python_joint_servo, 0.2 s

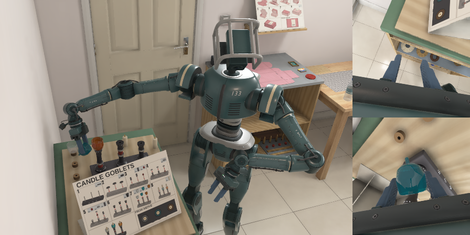R joints 65 63 -58 42 -80 90 42, 496 -555 1005, 16 40 -90, -89 -33 -30, 57. L joints 55 50 -75 122 -133 63 36, 445 112 969, 44 -34 -83, -60 -80 1, 42. Torso joints 487. Base. Camera 1506 424 2115, -75 -36 -56, -45 89 3
right.servo_j([1.140, 1.097, -1.006, 0.727, -1.388, 1.564, 0.738])
right.gripper.move(0.057)
left.servo_j([0.964, 0.875, -1.301, 2.132, -2.327, 1.101, 0.627])
left.gripper.move(0.042)
torso.move(0.487)
base.move(0.000, 0.000, 0.000)

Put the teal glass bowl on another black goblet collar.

right.servo_j([1.103, 1.196, -0.960, 0.813, -1.270, 1.631, 0.875])
right.gripper.move(0.051)
